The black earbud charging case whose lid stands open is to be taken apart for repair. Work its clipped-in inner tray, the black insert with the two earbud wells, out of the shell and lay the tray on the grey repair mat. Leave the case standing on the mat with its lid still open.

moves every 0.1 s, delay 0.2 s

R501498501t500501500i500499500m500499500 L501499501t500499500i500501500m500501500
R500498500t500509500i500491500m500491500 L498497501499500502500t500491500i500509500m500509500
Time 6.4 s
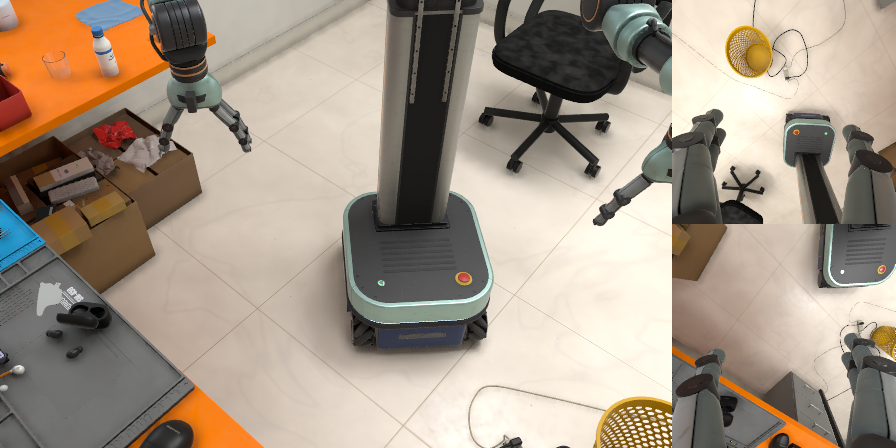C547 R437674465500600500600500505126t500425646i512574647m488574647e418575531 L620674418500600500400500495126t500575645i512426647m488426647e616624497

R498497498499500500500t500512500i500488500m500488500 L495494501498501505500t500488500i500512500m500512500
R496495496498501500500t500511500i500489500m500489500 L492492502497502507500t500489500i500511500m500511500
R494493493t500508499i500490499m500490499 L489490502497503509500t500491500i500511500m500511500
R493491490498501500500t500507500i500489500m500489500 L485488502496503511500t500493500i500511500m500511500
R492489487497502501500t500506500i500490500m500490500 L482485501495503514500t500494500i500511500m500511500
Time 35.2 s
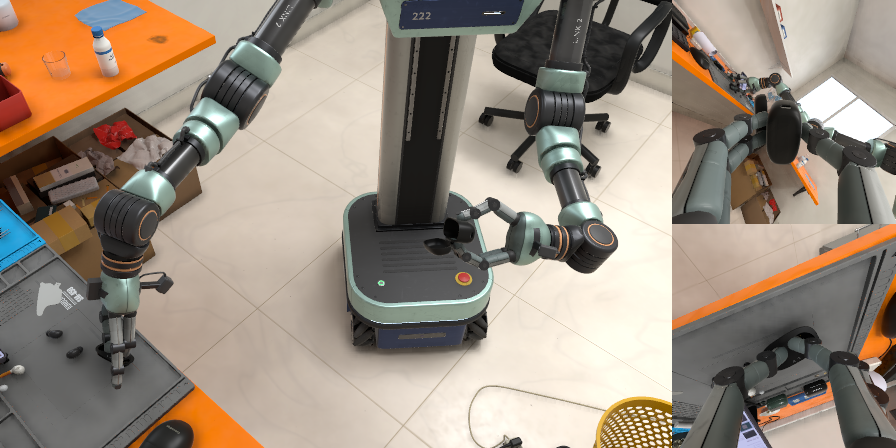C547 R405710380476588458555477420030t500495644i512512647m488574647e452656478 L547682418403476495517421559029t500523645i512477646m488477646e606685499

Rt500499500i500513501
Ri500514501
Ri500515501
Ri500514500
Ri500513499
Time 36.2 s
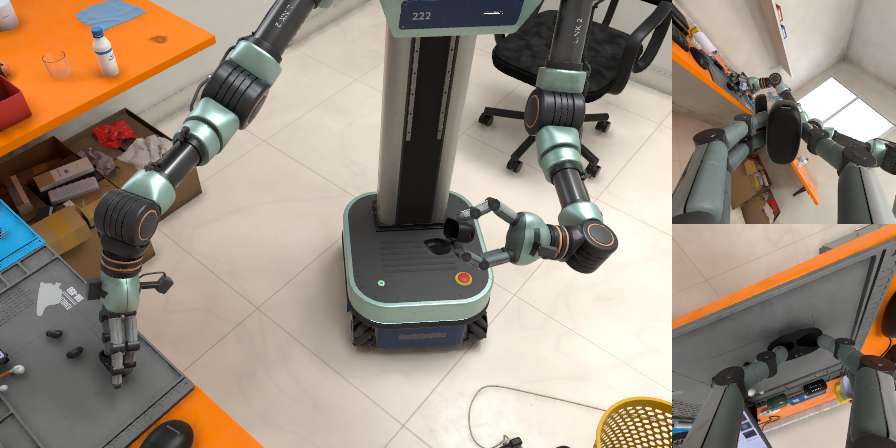C547 R405710380476588458555477420046t500496644i512545647m488574647e452656478 L547682418403476495517421559029t500523645i512477646m488477646e606685499

Ri500499500
R502494503
R504489506
R505485508
R505484508
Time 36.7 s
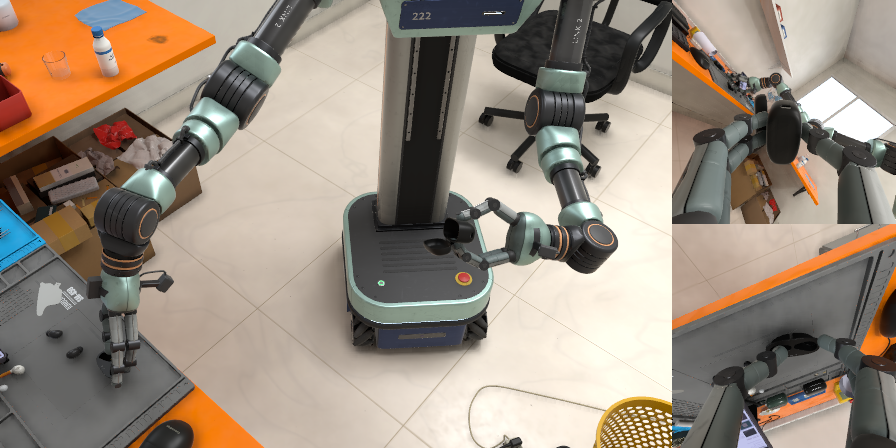C547 R406709380476588458555477420046t500496644i512545647m488574647e451657478 L547682418403476495517421559029t500523645i512477646m488477646e606685499

R504488506
hold
hold
hold
hold
R502491504t500483502i500493500m500474502
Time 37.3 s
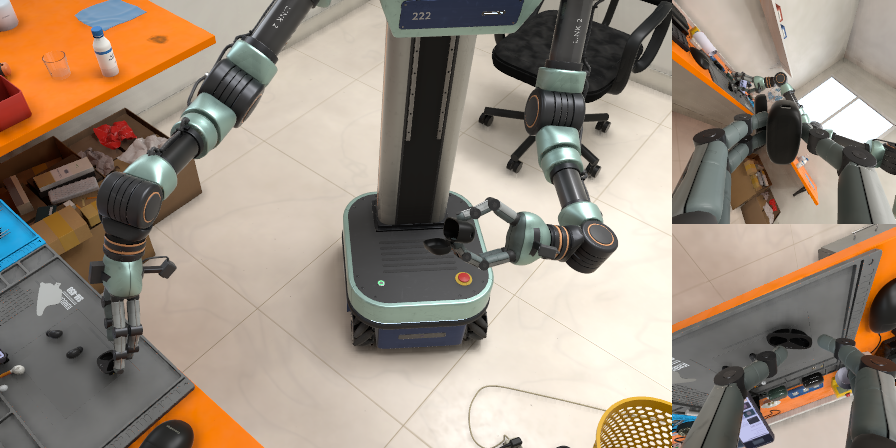C547 R407704383476588458555477420046t500496644i512545647m488574647e449659482 L547682418403476495517421559029t500523645i512477646m488477646e606685499

R505485506500499499500t500463502i500502500m500475501
R516482509500499496500t500464502i500504500m500481500
R528482512501499492500t500471500m500492498
R539484514502498489500t500484498
R547487515502497486500m500498499
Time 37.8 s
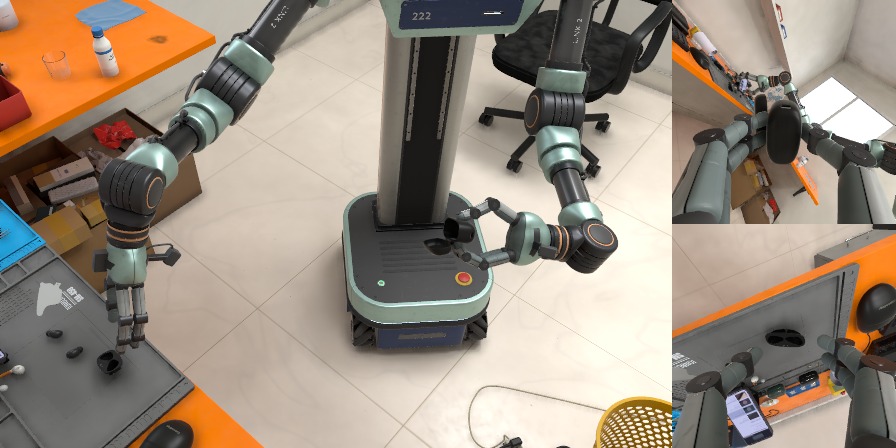C547 R412698385479589458555475420068t500463647i512545647m488550648e447659485 L547682418403476495517421559029t500523645i512477646m488477646e606685499

R550489515502497485500t500496499
R551489515503498485500 Lt500476490
R551489515503498485500
R551489516502497484500
R551488516502497484500
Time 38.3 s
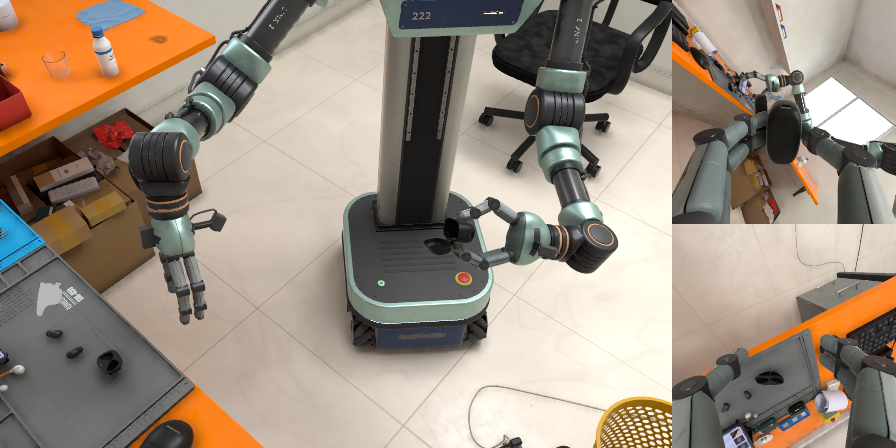C547 R438692393504592462550465421079t500451645i512547647m488548647e445662491 L547682418403476495517421559029t500523645i512477646m488477646e606685499

R551488515503497484500
R552489516503497484500
R552490515502497484500
R551490515502497484500
R551489515503497484500
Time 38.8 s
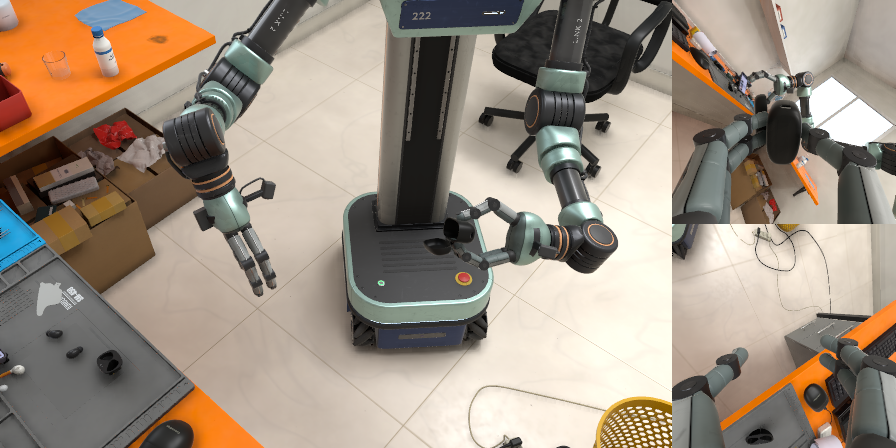C547 R466687402531589467543455422079t500451646i512547647m488548647e445666494 L547682418403476495517421559029t500523645i512477646m488477646e606685499

R551489515503498484500
R551489515502498485500
R551489516502497485500
R551489516502497485500
R550490515502497485500
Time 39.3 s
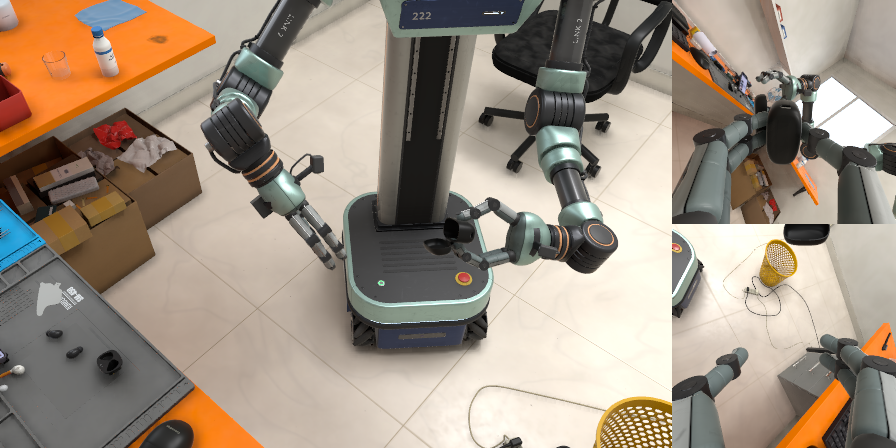C547 R494681410557578472533448421079t500451646i512547647m488548647e450671496 L547682418403476495517421559029t500523645i512477646m488477646e606685499

R550490515502497485500
R550492514502497485500
R548494512502498487500
R544499509501499491500
R539504505501499494500
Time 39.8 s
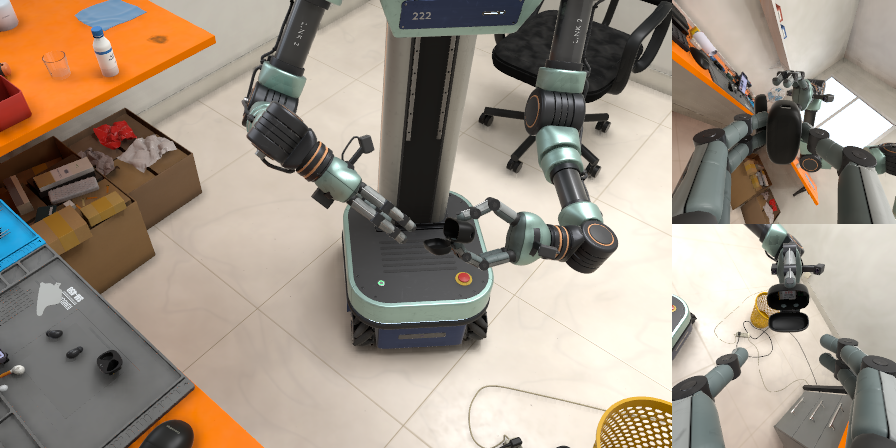C547 R521676418577560479522444420079t500451646i512547647m488548647e463680498 L547682418403476495517421559029t500523645i512477646m488477646e605685499

R534508501
R530510499
R523509499
R515506500
R508503501
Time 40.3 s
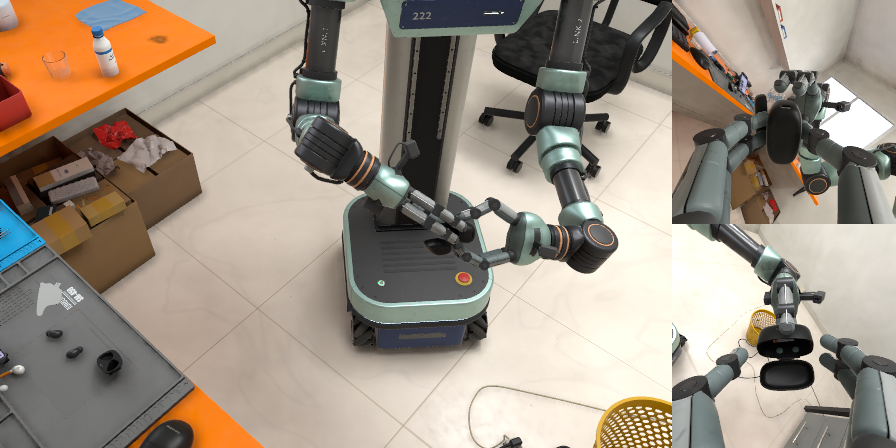C547 R541680419582554480518443420079t500451646i512547647m488548647e485688499 L548682418403476495517421559029t500523645i512477646m488477646e605685499

hold
hold
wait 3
R499500500
hold
hold
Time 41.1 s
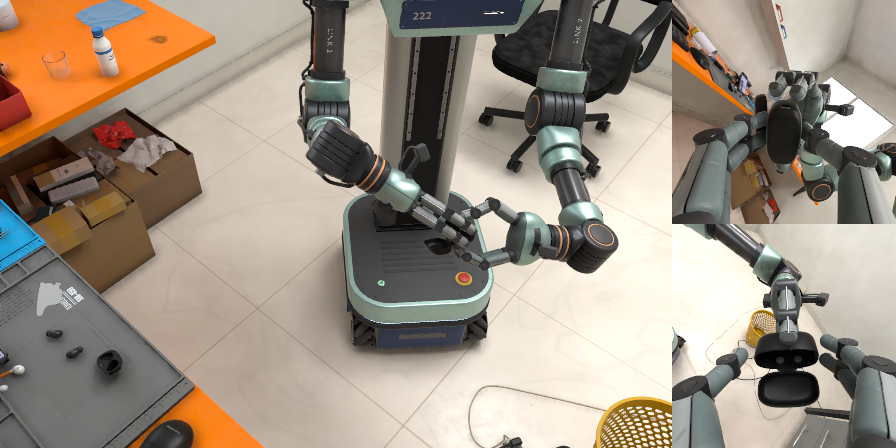C547 R544681419582554480519443420079t500451646i512547647m488548647e491688500 L548682418403476495517421559029t500523645i512477646m488477646e605685499

hold
Rt500509500i500492500m500492500
Rt500513500i500488500m500489500
Rm500488500
Rt500499500i500500499m500501500
Rt500501500i500498500m500499500
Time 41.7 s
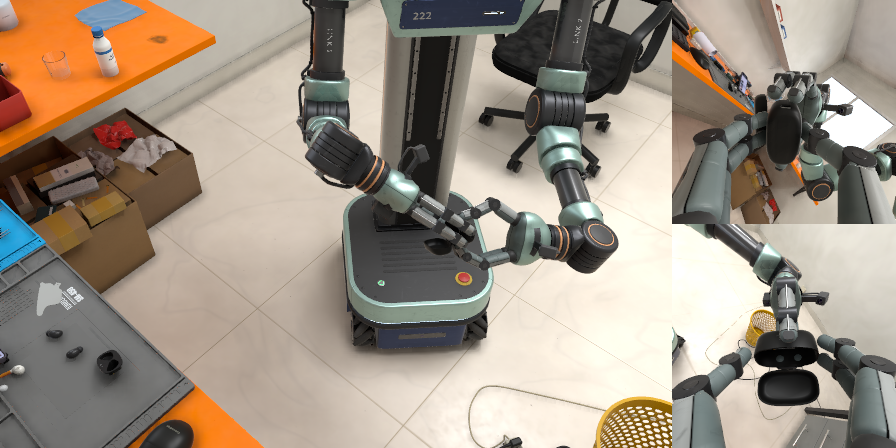C547 R543681419582554480519443420067t500457646i512542647m488542647e491688500 L548682418403476495517421559029t500523645i512477646m488477646e606685499

Rt500508499i500493499m500495499
Rt500514498i500488499m500489499
hold
Rt500516497i500485498m500486498
Ri500485498
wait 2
Lt500487496i500510497m500510497
Lt500501500i500501500m500501500
Lt500502500i500499500m500499500
Lt500503500i500497500m500497500
Lt500503500i500496500m500496500
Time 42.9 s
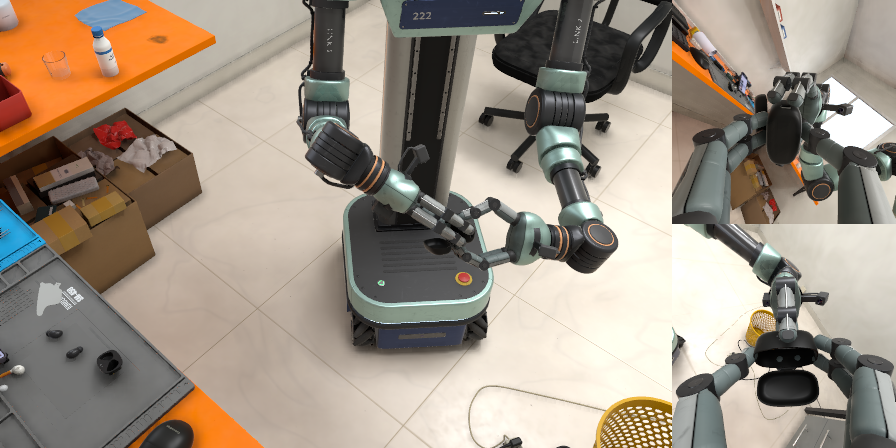C547 R543681419582554480518443420060t500462645i512540646m488539647e491688500 L548682418403476495517421559032t500525645i512476646m488476646e605685499

Lt500503500i500496500m500496500
Lm500498500
Lt500502500i500498500m500499500
R497498501 L503500501t500502500m500499500
R491496500 L508501502i500499500
R481495500499499501500 L515502502
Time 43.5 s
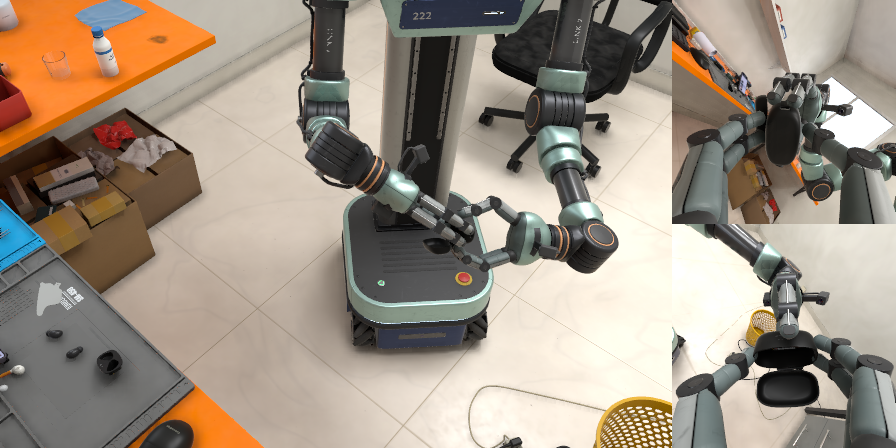C547 R543681419582554480519443420060t500462645i512539646m488539646e491688500 L548682418403476495517421559041t500529645i512472647m488471646e605685499

R471495499499498503500 L522504502
R462497498498497506500 L526506502
R454501496496495509500 L527506502
R450504496495494511500 L524505502
R450504496494494512500 L517503502
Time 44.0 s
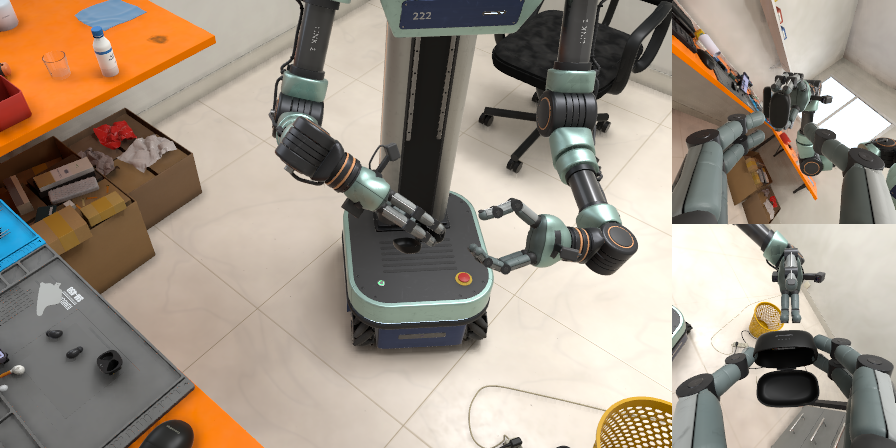C547 R528680417578559482525443422060t500462645i512539646m488539646e477685498 L558685418403476495517421559043t500530645i512471647m488471646e612685500

R449504496494494513500 L510501502
R449504496494493513500 L504500501
R450504496494493513500
R449504496494494513500
R449504496495494513500
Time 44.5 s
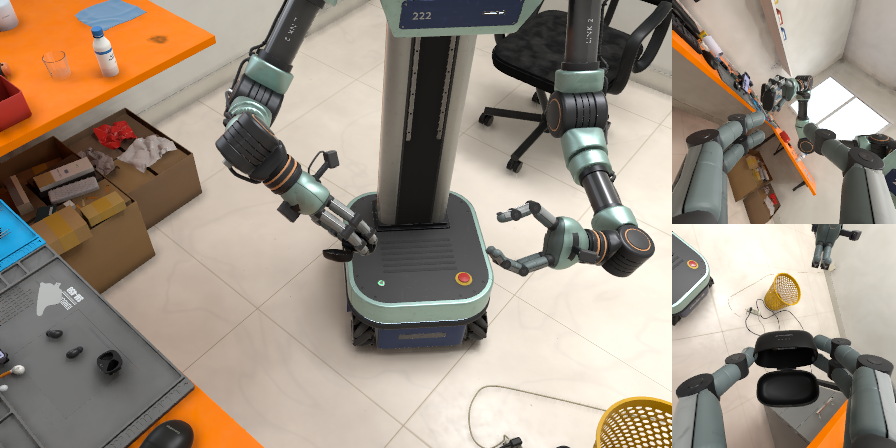C547 R500683414565574483547443433060t500462645i512539646m488539646e456675496 L565686418403476495517421559043t500530645i512471647m488471646e617685499

R449504496495494514500
R450504496494494514500
R450504496494493513500
R450504497494493513500
R450504497494494513500
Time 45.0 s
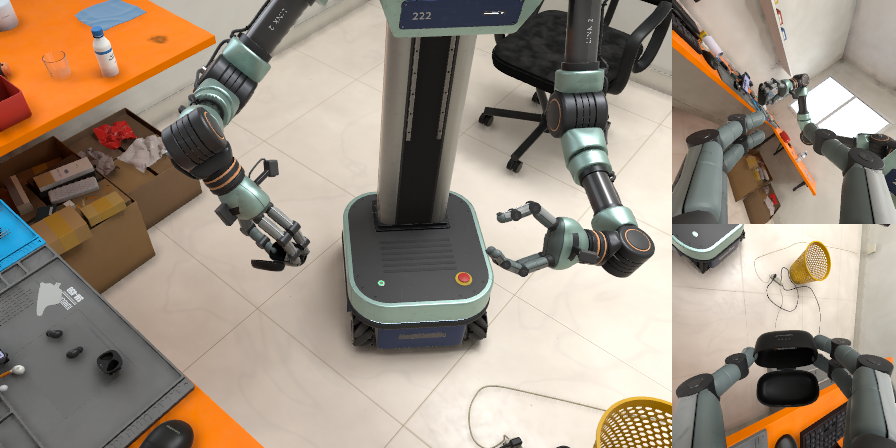C547 R471687411548586481568450446060t500462645i512539646m488539646e444666497 L564686418403476495517421559043t500530645i512471647m488471646e617685499

R450504497494494513500
R450504496494494514500
R451504496494494514500
R451504496494494513500
R450504496494494513500
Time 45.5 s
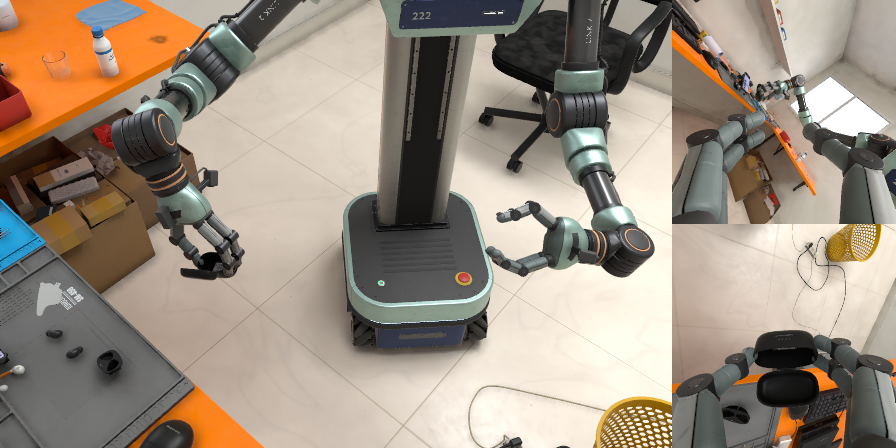C547 R443690408529593476584464460060t500462645i512539646m488539646e436658499 L564686418403476495517421559043t500530645i512471647m488471646e617685499

R450504497494494514500
R450504497494494514500
R449504497494493514500
R451505496494494513500
R453506496495494512500
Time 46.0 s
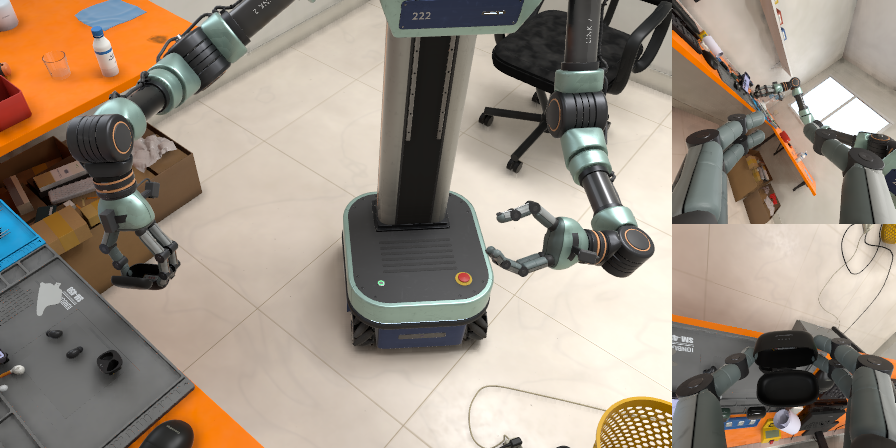C547 R414693406509594468595482474060t500462645i512539646m488539646e432653500 L564686418403476495517421559043t500530645i512471647m488471646e617685499

R460511495495495511500
R469519493496497509500
R479524492497498506500
R490524492
R498520494499500502500
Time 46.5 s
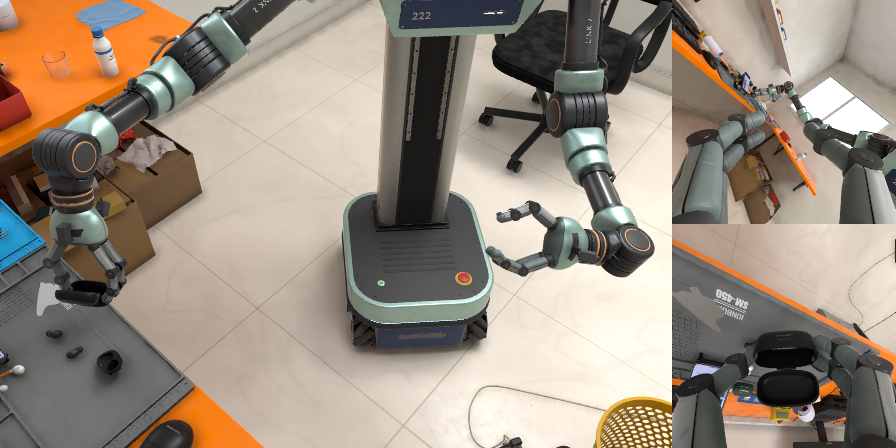C547 R392701402495592461599498484060t500462645i512539646m488539646e433651496 L564686418403476495517421559043t500530645i512471647m488471646e617685499

R501514496
R501508498
R501505500
R501504501
hold
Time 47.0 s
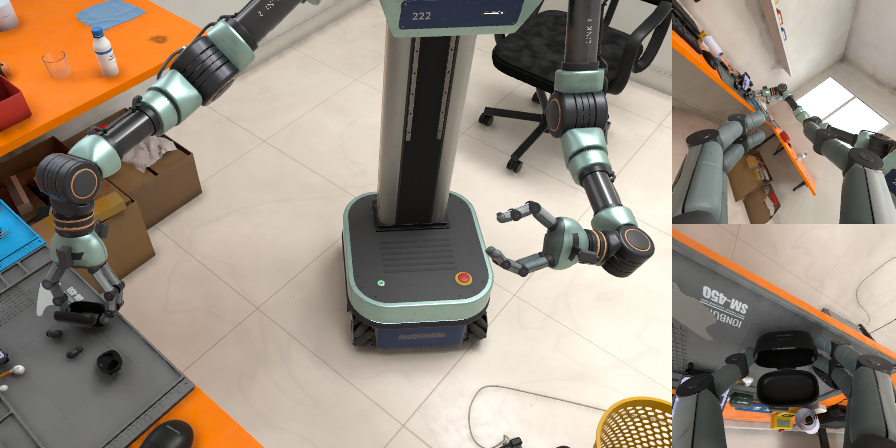C547 R390710399494591460599500485060t500462645i512539646m488539646e437652490 L564686418403476495517421559043t500530645i512471647m488471646e617685499

hold
R502499502
hold
Rt500508499i500493500m500494500
Rt500501500i500500501m500500501
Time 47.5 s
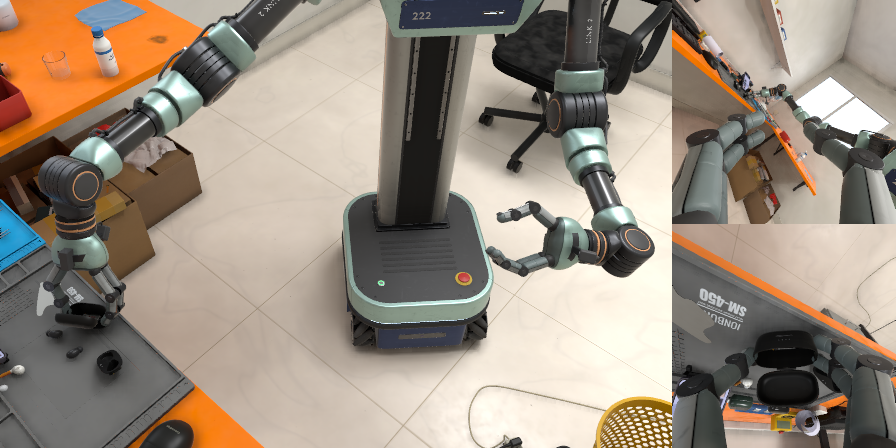C547 R390711399493591459599500485060t500462645i512539646m488539646e437652490 L564686418403476495517421559043t500530645i512471647m488471646e617685499

Rt500499500i500502500m500502500
Rt500497500i500503500m500503500
R501499501t500497500i500504500m500504500
Rt500496500i500504500m500504500
Rt500496500i500502500m500502500
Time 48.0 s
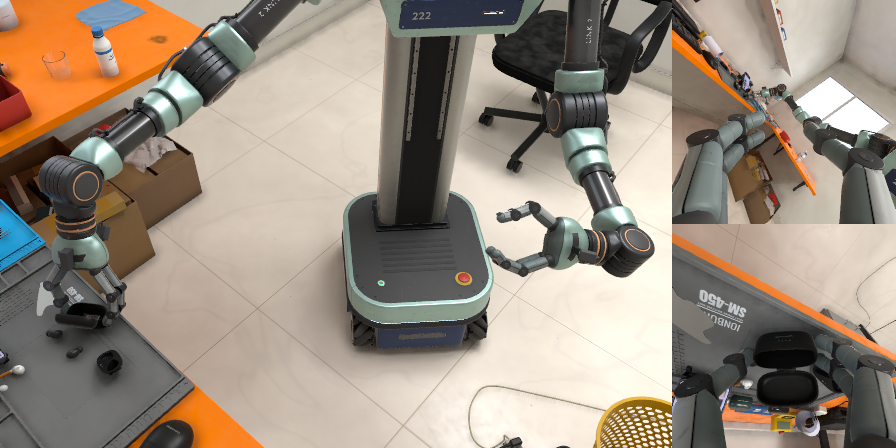C547 R390711399494591460599500485065t500459645i512542647m488541647e437652490 L564686418403476495517421559043t500530645i512471647m488471646e617685499

hold
R501495502
R501490505
R502482509
R502474512
R503470513
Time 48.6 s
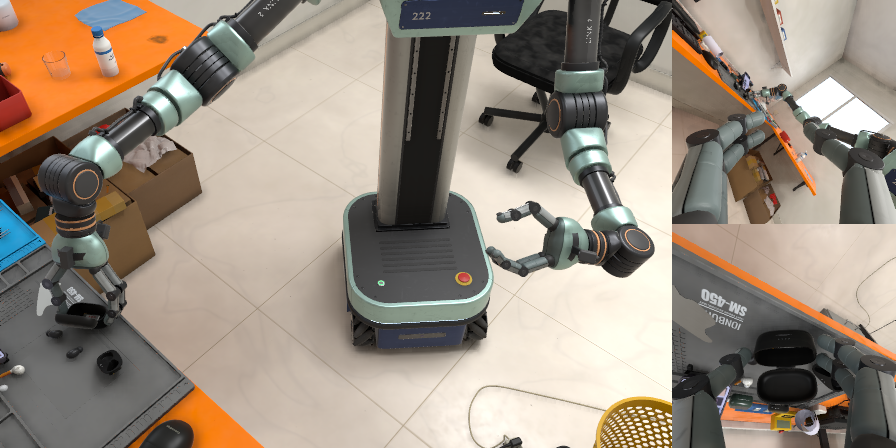C547 R390710400493591460599500485072t500455645i512544647m488544647e437652491 L564686418403476495517421559043t500530645i512471647m488471646e617685499

R504469514
R503474512
R502481509
R502488506
hold
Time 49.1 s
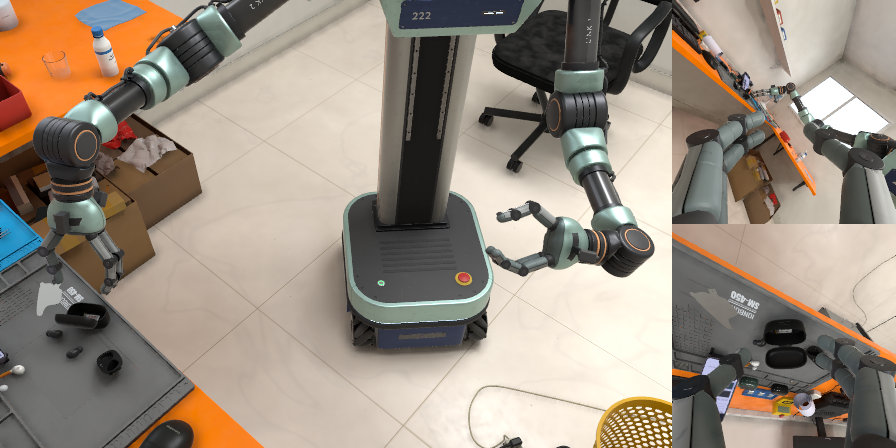C547 R391695406493591459599501484072t500455645i512544647m488544647e429649502 L564686418403476495517421559043t500530645i512471647m488471646e617685499

hold
hold
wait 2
R502498502
hold
hold
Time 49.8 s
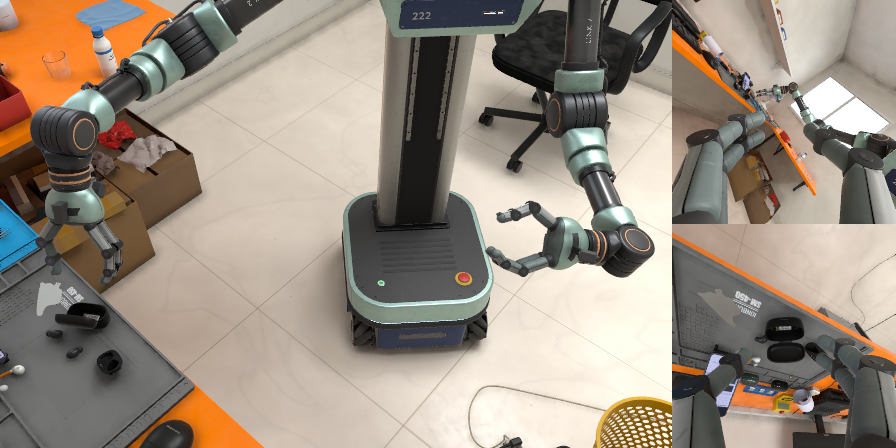C547 R391693407493591460599500485072t500455645i512544647m488544647e427647504 L564686418403476495517421559043t500530645i512471647m488471646e617685499

hold
hold
hold
hold
hold
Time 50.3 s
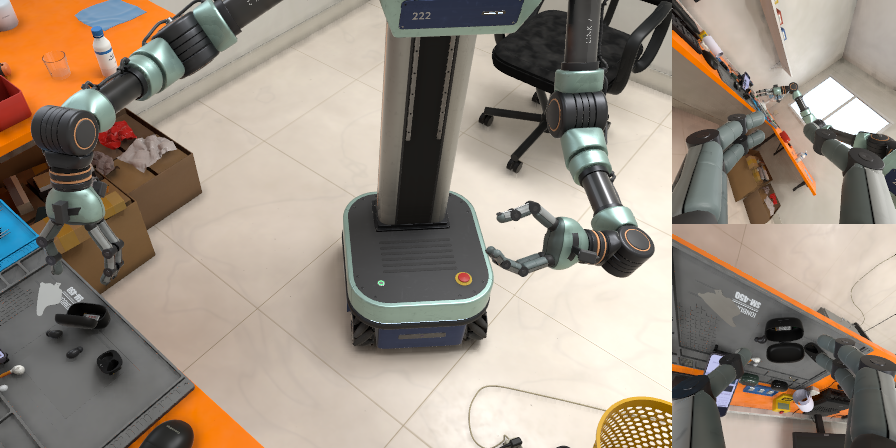C547 R391693407493591460599500485072t500455645i512544647m488544647e427647504 L564686418403476495517421559043t500530645i512471647m488471646e617685499

hold
hold
hold
hold
hold
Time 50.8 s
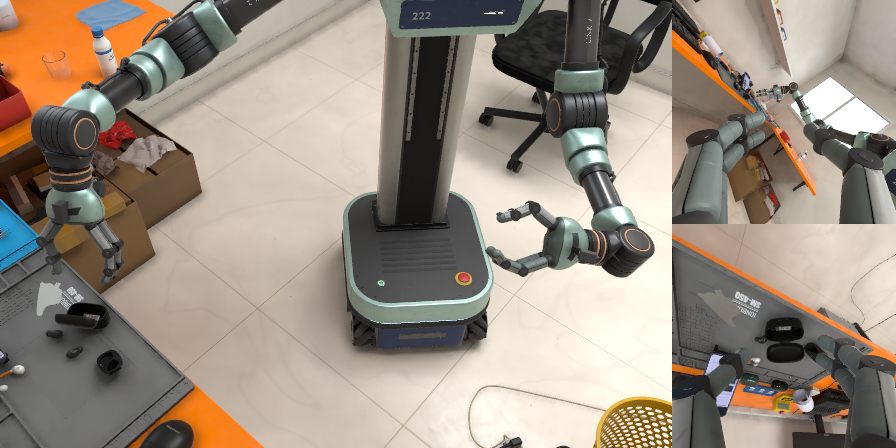C547 R391693407493591460599500485072t500455645i512544647m488544647e427647504 L564686418403476495517421559043t500530645i512471647m488471646e617685499

done
